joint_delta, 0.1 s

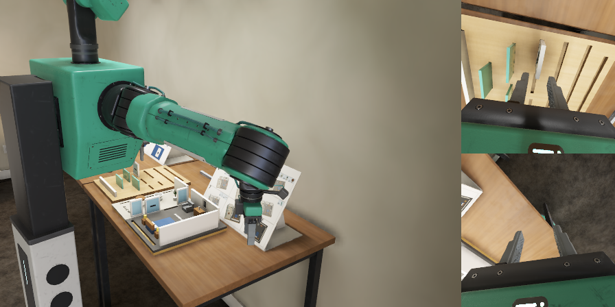R joints 67 92 -100 134 -114 66 84, 320 -421 154, 0 0 -100, -61 -79 0, 52. L joints 83 76 -115 109 76 -60 -59, 456 454 108, 1 0 -100, 99 -12 1, 32. Torso joints 766. Base. Camera -410 -1091 757, 65 68 -33, 73 -68 3

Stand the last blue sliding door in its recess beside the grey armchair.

L491495498493496509502500 B500500500
